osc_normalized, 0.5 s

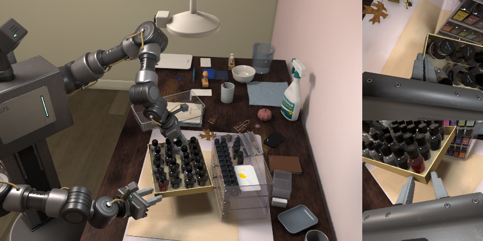R 666 167 134, -1 92 -40, 100 0 -1, 36. L 552 425 140, 29 43 -85, 82 -57 -1, 2. Camera 1289 -299 1049, -57 55 -61, 69 72 -1

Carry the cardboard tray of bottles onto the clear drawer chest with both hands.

[0.011, 0.000, 0.414, 0.113, 0.004, -0.017, 0.38, 0.030, 0.007, 0.406, -0.002, -0.006, -0.029, 1.00]
